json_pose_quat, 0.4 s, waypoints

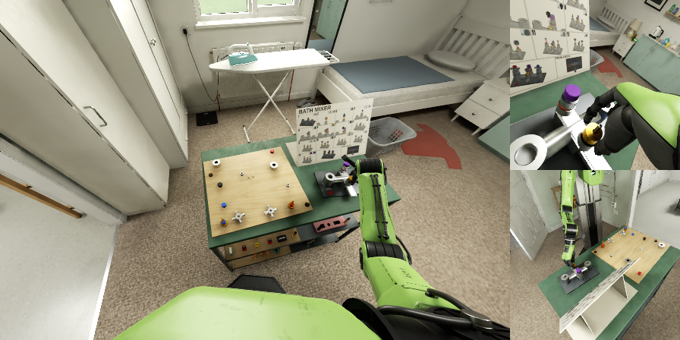R 603 -400 90, 9 8 -99, 64 -76 0, 8, tips -3 31 124, 32 63 126, 7 44 70, -10 42 61. Base. Camera 124 6 734, 60 5 -80, 9 -100 0
{"arm": {"position": [0.603, -0.400, 0.090], "rotation": [0.022, -0.938, -0.342, -0.058], "gripper": 0.008, "thumb": [-0.003, 0.031, 0.124], "index": [0.032, 0.063, 0.126], "middle": [0.007, 0.044, 0.070], "ring": [-0.010, 0.042, 0.061]}, "base": [0.000, 0.000, 0.000]}

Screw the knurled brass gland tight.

{"arm": {"gripper": 0.000, "thumb": [0.011, 0.043, 0.124], "index": [0.023, 0.050, 0.122], "middle": [0.007, 0.044, 0.069]}}
